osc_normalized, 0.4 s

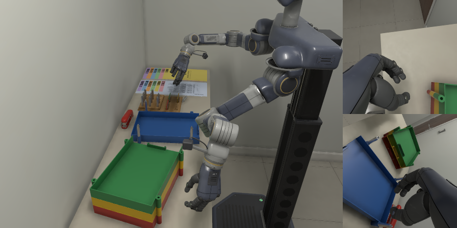R 498 -186 234, 42 6 -91, -3 100 5, 29, tips 15 25 124, 24 68 125, 7 69 125, -10 41 66, -21 39 59. L 392 576 198, 48 -31 -82, 22 -87 45, 26, tips 16 -26 125, 24 -67 126, 7 -67 125, -10 -40 67, -22 -39 60. Base. Camera 384 1202 868, 9 -85 -52, -99 -10 0

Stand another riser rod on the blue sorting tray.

[0.000, 0.000, 0.000, 0.000, 0.000, 0.000, 0.41, 0.000, 0.000, 0.000, 0.000, 0.000, 0.000, 0.000, 0.000, 0.000, 0.000, 0.000, 0.000, 0.000, 0.000, 0.000, 0.246, -0.342, -0.138, -0.336, 0.171, 0.650, 0.45, 0.000, 0.000, 0.000, 0.000, 0.000, 0.000, 0.000, 0.000, 0.000, 0.000, 0.000, 0.000, 0.000, 0.000, 0.000, 0.000, 0.000, 0.000]
